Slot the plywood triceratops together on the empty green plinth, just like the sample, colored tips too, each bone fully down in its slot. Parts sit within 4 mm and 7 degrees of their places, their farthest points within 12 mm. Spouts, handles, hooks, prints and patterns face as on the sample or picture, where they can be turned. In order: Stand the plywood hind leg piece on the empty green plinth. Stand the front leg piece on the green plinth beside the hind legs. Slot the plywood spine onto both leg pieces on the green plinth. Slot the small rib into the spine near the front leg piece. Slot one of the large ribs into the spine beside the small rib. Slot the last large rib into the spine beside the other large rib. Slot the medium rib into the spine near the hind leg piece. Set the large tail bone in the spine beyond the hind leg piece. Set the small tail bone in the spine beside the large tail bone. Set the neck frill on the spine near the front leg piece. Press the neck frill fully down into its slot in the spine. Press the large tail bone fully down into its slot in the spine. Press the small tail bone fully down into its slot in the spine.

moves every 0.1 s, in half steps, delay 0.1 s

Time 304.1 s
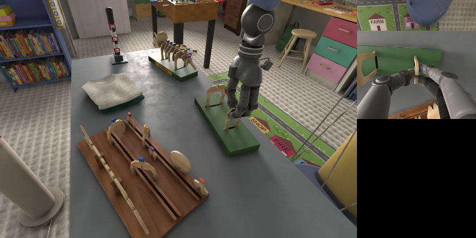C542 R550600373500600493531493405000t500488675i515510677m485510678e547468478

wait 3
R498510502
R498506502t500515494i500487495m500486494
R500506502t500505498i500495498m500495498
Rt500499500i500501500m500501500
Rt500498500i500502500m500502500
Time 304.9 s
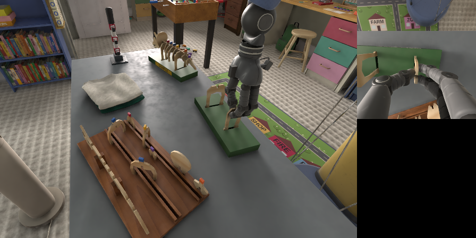C542 R550600373500600493531493405002t500486676i515511678m485511678e548468478

Rt500497500i500503500m500503500
Rt500496500i500504500m500504500
hold
Rt500499500i500504500m500504500
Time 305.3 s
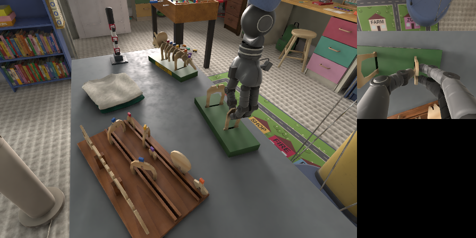C542 R550601374500600493531493405010t500482676i515515678m485515678e547468478

Rt500499500
Ri500502500m500502500
Rt500499501
Rt500499501i500501500
hold
R500498500t500496500i500504500m500504500
R500480500
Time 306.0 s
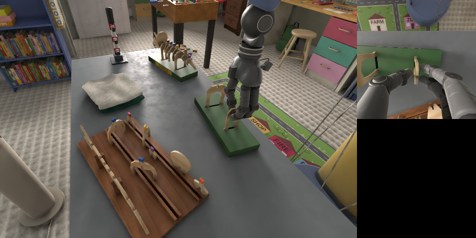C542 R550601373500600493531493405014t500481677i515518678m485518678e548468478

R496460499e510466498
R475444489500508500500
R450438477502518500500
R422454465502528500500
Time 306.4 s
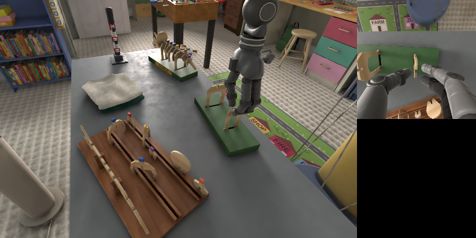C542 R546591372500600493527493404022t500477677i515521678m485521678e549461477

R407476454500534498500e490490455
R399494453500536498500e486498446
R399498451500536500500
R399506453500536502500
